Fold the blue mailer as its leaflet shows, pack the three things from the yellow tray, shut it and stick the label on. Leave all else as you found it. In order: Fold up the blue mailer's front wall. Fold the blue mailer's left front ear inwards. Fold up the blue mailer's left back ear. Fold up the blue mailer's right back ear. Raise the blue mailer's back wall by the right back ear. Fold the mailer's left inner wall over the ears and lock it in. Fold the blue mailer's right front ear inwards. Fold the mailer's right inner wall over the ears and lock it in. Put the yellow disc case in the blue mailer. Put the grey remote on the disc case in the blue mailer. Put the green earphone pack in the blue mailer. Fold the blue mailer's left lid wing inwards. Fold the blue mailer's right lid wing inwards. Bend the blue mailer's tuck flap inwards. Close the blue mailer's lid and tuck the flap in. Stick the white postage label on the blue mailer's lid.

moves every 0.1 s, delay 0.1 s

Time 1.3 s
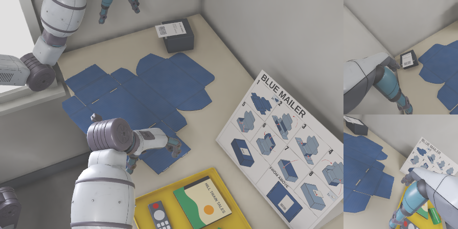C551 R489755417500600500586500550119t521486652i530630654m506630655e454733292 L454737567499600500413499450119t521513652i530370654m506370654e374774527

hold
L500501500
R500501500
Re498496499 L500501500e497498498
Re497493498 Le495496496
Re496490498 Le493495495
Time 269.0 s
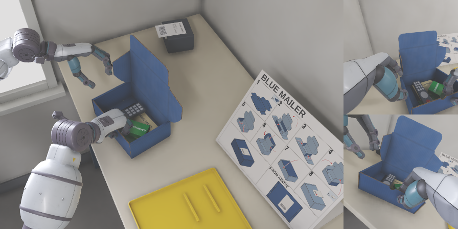C551 R458770453506596527578478559000t522551651i528568654m506568654e403764318 L443750497548583472423525441051t522478654i530407654m506406655e289744474

L518507493
L519507484503499500500
L520505482509499498500
L521506482513498496500
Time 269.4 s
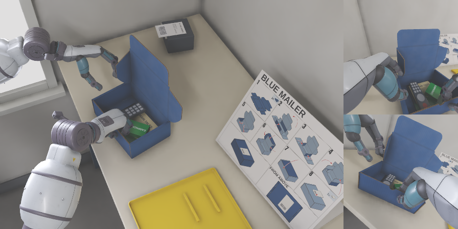C551 R458770453506596527578478559000t522551651i528568654m506568654e403764318 L449752493548583472423525441051t522478654i530407654m506406655e296747471

L521507486514497493500m500501500
L522508492514498490500
L522509497514499488500
L523508504512499487500
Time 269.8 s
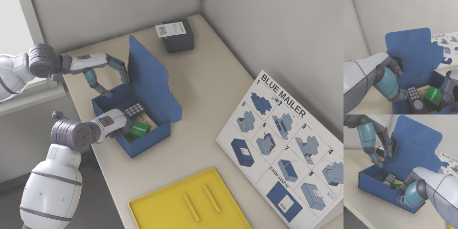C551 R458770453506596527578478559000t522551651i528568654m506568654e403764318 L459754489559580492430547447050t522478654i530407654m506407655e299754460

L522509507510499488500
L520508510508500490500
L518506510506500492500m500498500
L514504509503500495500
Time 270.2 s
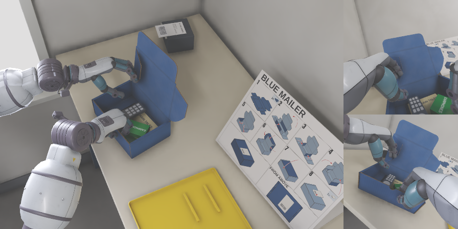C551 R458770453506596527578478559000t522551651i528568654m506568654e403764318 L467756492571571501438563453049t522478654i530407654m506409654e303757455

L510503506501500498500
Lm500496500
Lm500494501
Lm500493501
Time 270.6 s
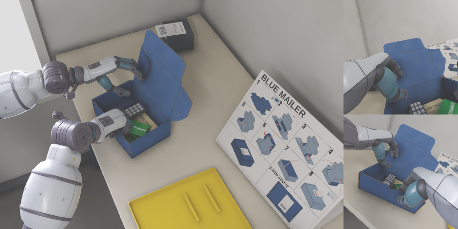C551 R458770453506596527578478559000t522551651i528568654m506568654e403764318 L469756493572569502439565454049t522478654i530407654m506410653e305757455

Lm499492502
hold
L503502502501499501500m499491502
L503502502502498502500
L504501501505495504500m500491502
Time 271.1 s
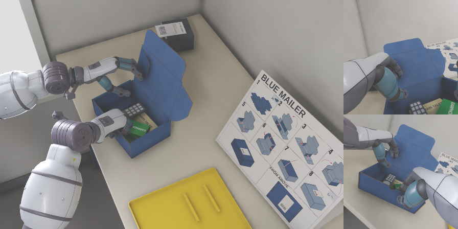C551 R458770453506596527578478559000t522551651i528569654m506568654e403764318 L469756493572570504440565454050t522478654i530407654m506409653e306758453

L505500501508492507500
L506500499510489509500m500492502
L505500499510488509500m500493502e526512461
L504500500509489508500e520507473
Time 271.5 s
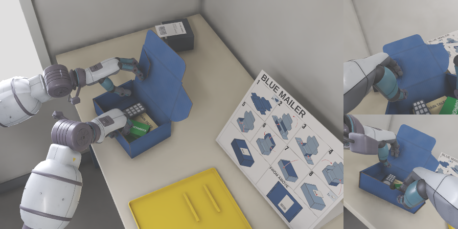C551 R458770453506596527578478559000t522552651i528569654m506568654e403764318 L470756493563574522439565454051t522478654i530407654m506405654e314763439

L503501501507492506500e513503487
L503502502504495504500m500496501e507500497
Le502499505
L502502503m499498501
